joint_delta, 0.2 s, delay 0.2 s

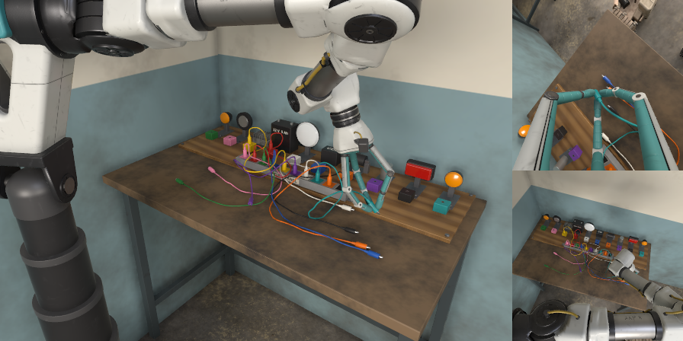R joints 66 111 -104 128 55 -70 -45, 203 -663 124, -10 -35 -93, 26 89 -37, 8, tips 0 -12 198, 8 5 198, -8 5 198. Torso joints 460. Base. Camera -589 -516 608, 88 13 -46, 14 -99 -1

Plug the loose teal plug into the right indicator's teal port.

R500498498492503506495501t500515494i481489491m520487490 B541483499
